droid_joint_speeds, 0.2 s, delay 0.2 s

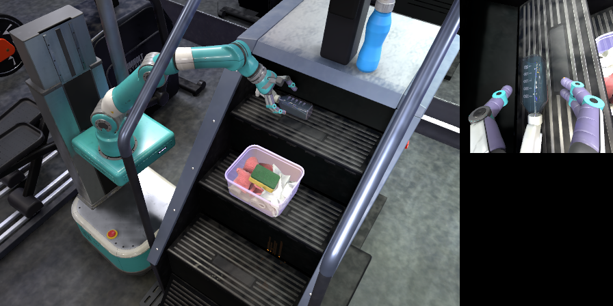R joints -31 36 44 -12 64 106, 577 334 408, 57 43 -70, 10 -88 -47, 72, tips 0 -44 122, 10 42 123, -10 43 123. Torso joints 329. Camera 1078 -529 1252, -43 51 -74, 76 65 0

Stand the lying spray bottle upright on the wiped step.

[0.00, 0.00, -0.01, 0.00, 0.00, 0.00, 0.32, 0.000, 0.000, 0.000, 0.000, 0.000, 0.000, 0.000, 0.000, 0.000, 0.000]
